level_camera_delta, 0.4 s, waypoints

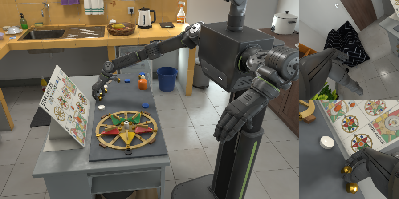R -313 799 1328, 0 100 0, -81 0 -59, 18, tips 12 21 105, 20 51 106, 5 53 106, -9 33 56, -18 32 50. L 213 403 506, 0 100 0, 93 0 36, 81, tips 13 10 103, 18 -89 104, 3 -90 105, -11 -90 102, -24 -88 86. Base. Camera 830, 0 52 85, 100 0 0

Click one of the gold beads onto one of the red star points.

R500501500500500500482t503524492i498492496m500493496r500500497l500500498 L500500500t500500500 B500500500
